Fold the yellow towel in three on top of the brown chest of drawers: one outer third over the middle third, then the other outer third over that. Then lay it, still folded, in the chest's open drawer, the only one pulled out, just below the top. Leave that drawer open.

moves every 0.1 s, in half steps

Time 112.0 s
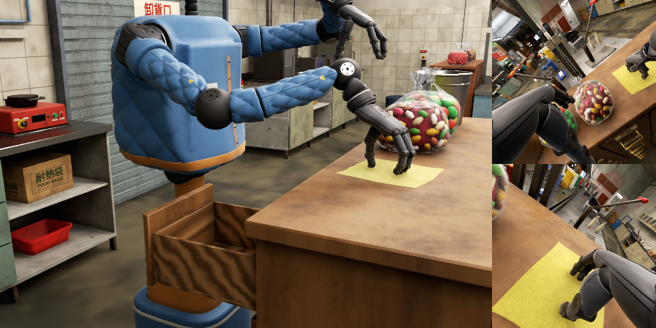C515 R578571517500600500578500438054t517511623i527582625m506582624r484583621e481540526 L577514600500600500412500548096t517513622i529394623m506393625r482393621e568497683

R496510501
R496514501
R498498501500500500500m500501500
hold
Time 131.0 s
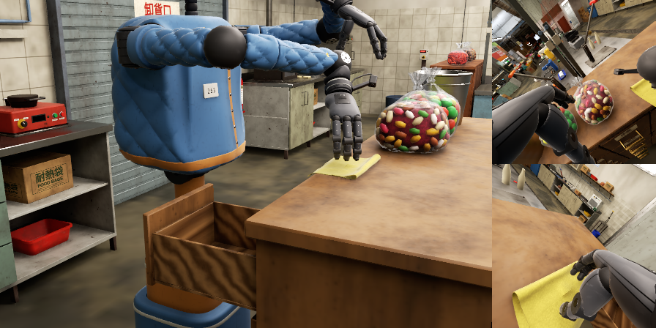C515 R559566527503600494500494400055t517511624i527583625m506583625r484583621e488507523 L577515600500600500412500547096t517513622i529394623m506393625r482393621e568497683

R486494509495454498500e470490470
R486492509495454498500
R487494511496454499500
R489494510496454499500
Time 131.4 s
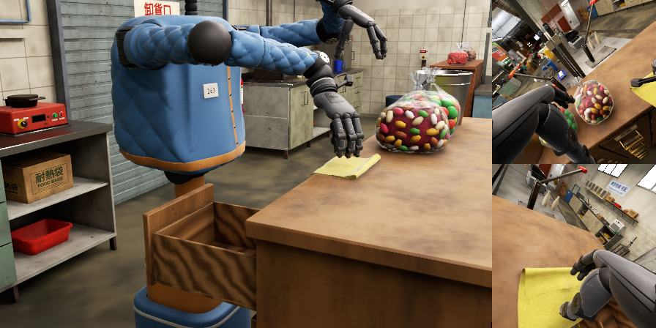C515 R556565529506599492534490407055t517511624i527583625m506583625r484583621e480505516 L577514600500600500412500548096t517513622i529394623m506393625r482393621e568497683

R488494509495454498500
R488494509495454498500
R489494510495454498500
R489492510495454498500
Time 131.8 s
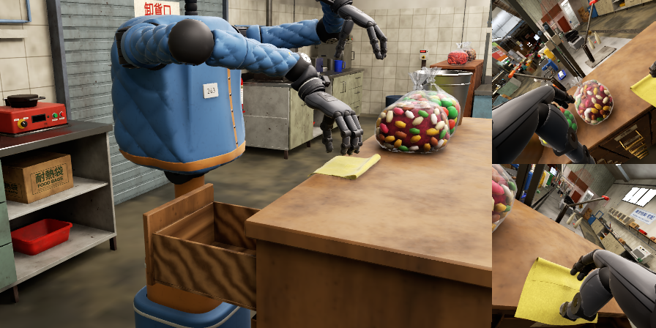C515 R554564531511599491564486425055t517511624i527583625m506583625r484583621e471504509 L577514600500600500412500548096t517513622i529394623m506393625r482393621e568497683

R486492509495454498500
R486494509495454498500
R484498510492456496500
R476508515486472484500
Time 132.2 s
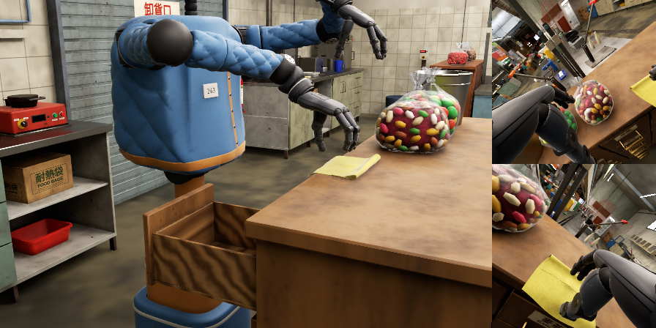C515 R552564533516598490584482448055t517511624i527583625m506583625r484583621e461504504 L577514600500600500412500548096t517513622i529394623m506393625r482393621e568497683

R466520519480486469500
R468530518479496461500
R478534515479500459500e491558499
R488540509479500459500e503560508
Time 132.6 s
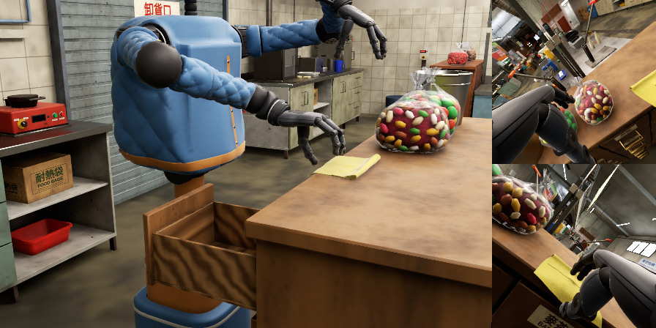C515 R547570535545586476576449460055t517511624i527583625m506583625r484583621e456515502 L577514600500600500412500548096t517513622i529394623m506393625r482393621e568497683

R501540504480500463500
R515526495487500477500
R525508487495500491500
R520492491
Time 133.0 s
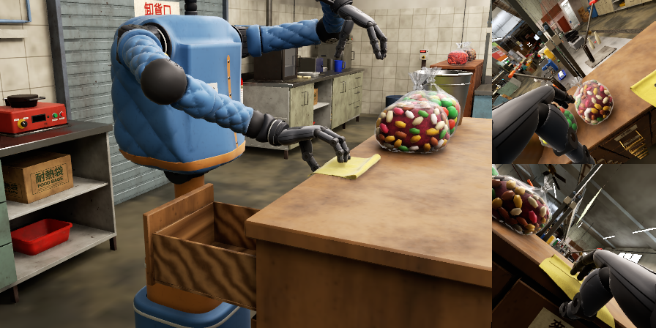C515 R551575533556577470568436464055t517511624i527583625m506583625r484583621e457523504 L577514600500600500412500548096t517513622i529394623m506393625r482393621e568497683

R508486497
R500486500
hold
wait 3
R501498502
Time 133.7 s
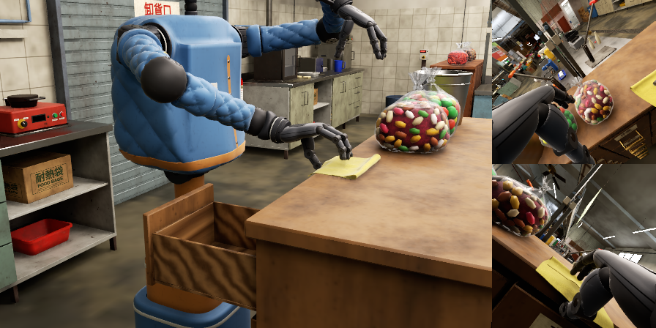C515 R552573533556577470568436464055t517511624i527583625m506583625r484583621e457522504 L577514600500600500412500547096t517513622i529394623m506393625r482393621e568497683

hold
R501498502
hold
hold
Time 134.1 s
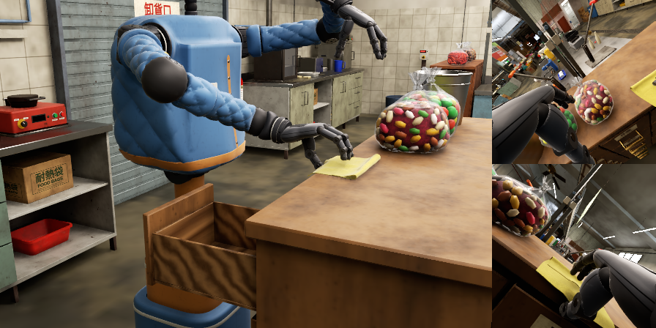C515 R552574533556577470568436464055t517511624i527583625m506583625r484583621e458522504 L577514600500600500412500547096t517513622i529394623m506393625r482393621e568497683

Ri500499500m500499500r500499500
R494490502t500505500i500495500m500495500r500495500
R492484503m500495500
R492482503i500495500m500495500r500495500
R492482503t500504500i500495500m500494500r500495500
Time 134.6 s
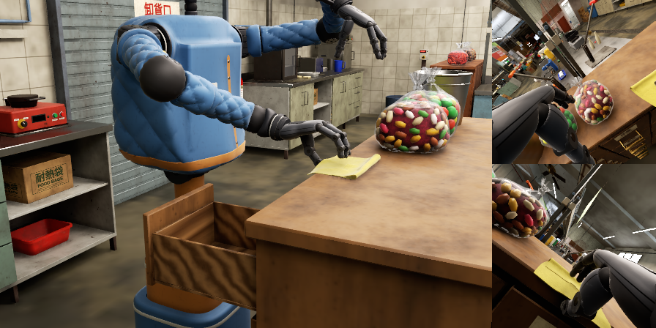C515 R551571533556577470568436464046t517515624i526578625m506578625r485578621e457521504 L577514600500600500412500548096t517513622i529394623m506393625r482393621e568497683

R493484505t500504500i500495500m500494500r500495500e502490499
R493490505t500504500i500495500m500494500r500495500e502492499
R493494505t500504500i500495500m500494500r500495500e502494499
R493494505t500504500i500495500m500494500r500495500e500498500
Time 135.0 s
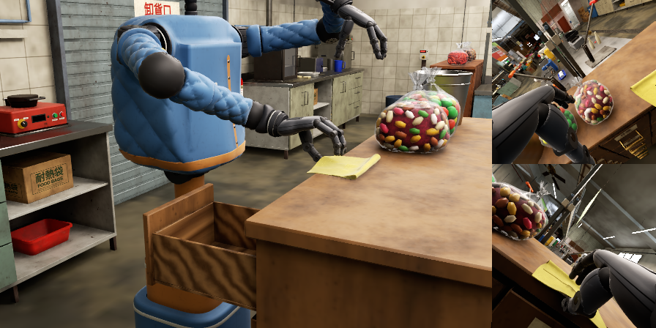C515 R550569534556577470568436464035t517520624i526572625m506570625r485572621e456520503 L577514600500600500412500548096t517513622i529394623m506393625r482393621e568497683

Rt500505500i500495500m500494500r500494500
R494496502t500505500i500495500m500494500r500494500
R492498503t500505500i499495500m500494500r500494500
R493498505t500505500i499495500m500494500r501494500
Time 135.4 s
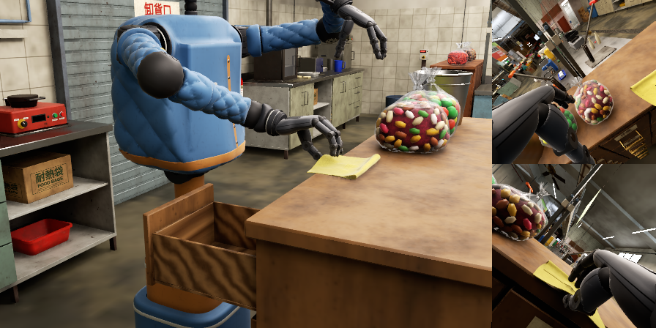C515 R549569534556577470568436464022t517525624i525565625m506563625r486564621e456520503 L577514600500600500412500548096t517513622i529394623m506393625r482393621e568497683

R493498505t500505500i499494500m500494500r501494500
R493500505t500506500i499494500m500494500r501494500
R493500505t500506500i499494500m500494500r501494500
R496500506t500506500i499494500m500494500r501494500
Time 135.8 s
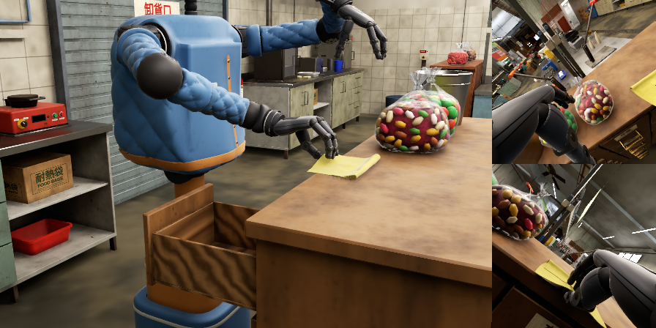C515 R548570535556577470568436464008t517532624i525558625m506555625r487557621e455520503 L577514600500600500412500548096t517513622i529394623m506393625r482393621e568497683

R496500506t500506500i499494500m500494500r501494500
R497498503501500502500t500506499i499493499m500494499r501494499
R500494500507500512500t500506499i499493499r500494499
R503488497513500523500t500506500
